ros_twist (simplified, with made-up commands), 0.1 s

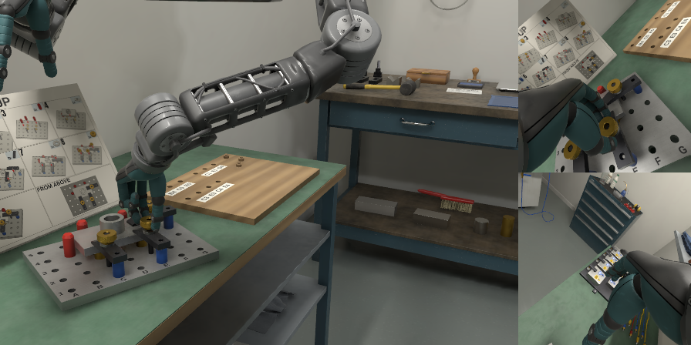R 635 -47 371, 0 0 -100, 100 0 0, 96, tips 15 -12 123, 21 106 124, 4 106 125, -13 107 122. L 419 7 86, 0 2 -100, 60 80 1, 33, tips 15 -23 124, 24 -71 125, 6 -71 125, -10 -40 65. Base. Camera 1220 391 471, -92 -21 -32, -22 97 1

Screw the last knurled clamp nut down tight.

right_twist: {linear: {x: 0.000, y: 0.000, z: 0.000}, angular: {x: 0.00, y: 0.00, z: 0.00}}
right_gripper: {position: 0.096}
right_thumb: {thumb_x: 0.000, thumb_y: 0.000, thumb_z: 0.000}
right_index: {index_x: 0.000, index_y: 0.000, index_z: 0.000}
right_middle: {middle_x: 0.000, middle_y: 0.000, middle_z: 0.000}
right_ring: {ring_x: 0.000, ring_y: 0.000, ring_z: 0.000}
left_twist: {linear: {x: 0.003, y: 0.004, z: 0.000}, angular: {x: -0.05, y: 0.01, z: 1.00}}
left_gripper: {position: 0.027}
left_thumb: {thumb_x: 0.000, thumb_y: 0.000, thumb_z: 0.000}
left_index: {index_x: 0.000, index_y: 0.000, index_z: 0.000}
left_middle: {middle_x: 0.000, middle_y: 0.000, middle_z: 0.000}
left_ring: {ring_x: 0.000, ring_y: 0.000, ring_z: 0.000}
cmd_vel: {linear: {x: 0.000, y: 0.000}, angular: {z: 0.00}}
